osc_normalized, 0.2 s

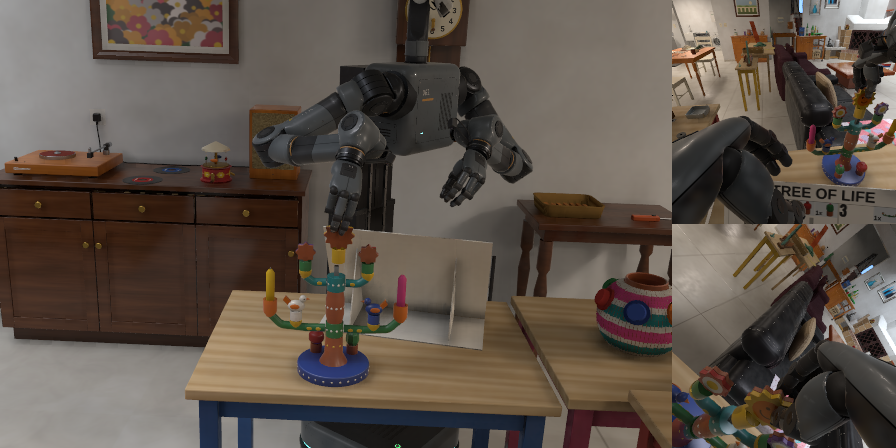R 252 -595 341, -20 -16 -97, 60 -80 1, 6, tips 16 36 123, 25 59 125, 6 58 124, -14 43 56. L 316 -239 357, -39 -42 -82, -73 68 0, 40, tips 17 -19 123, 26 -75 125, 6 -75 125, -13 -40 67. Base. Camera 1121 -1731 754, -59 76 -28, 78 62 3

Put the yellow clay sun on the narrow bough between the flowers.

[-0.007, -0.001, -0.014, -0.017, -0.012, 0.012, 1.00, 0.000, 0.000, 0.000, 0.000, 0.000, 0.000, 0.000, 0.000, 0.000, 0.000, 0.000, 0.000, 0.000, 0.000, 0.000, 0.000, 0.000, 0.000, 0.18, 0.000, 0.000, 0.000, 0.000, 0.000, 0.000, 0.000, 0.000, 0.000, 0.000, 0.000, 0.000, 0.000, 0.000, 0.000]
